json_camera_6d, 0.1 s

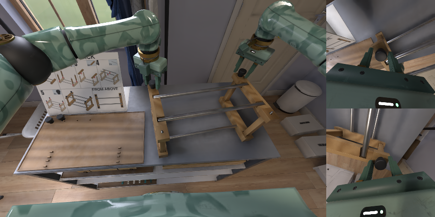R 349 -162 578, 0 58 81, -67 -61 43, 42. L -44 -102 535, 1 59 81, 86 41 -31, 42. Base. Camera 595, 0 -59 -81
{"right": {"position": [0.349, -0.162, 0.578], "rotation": [-0.746, 0.541, -0.390, -0.666, -0.606, 0.435], "gripper": 0.042}, "left": {"position": [-0.044, -0.102, 0.535], "rotation": [0.511, -0.699, 0.500, 0.859, 0.407, -0.309], "gripper": 0.042}, "base": [0.000, 0.000, 0.000]}

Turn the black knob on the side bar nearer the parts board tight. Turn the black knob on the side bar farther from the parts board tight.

{"right": {"position": [0.349, -0.161, 0.578], "rotation": [-0.301, 0.774, -0.557, -0.953, -0.242, 0.179], "gripper": 0.042}, "left": {"position": [-0.043, -0.101, 0.534], "rotation": [-0.004, -0.807, 0.590, 1.000, -0.010, -0.006], "gripper": 0.042}, "base": [0.000, 0.000, 0.000]}
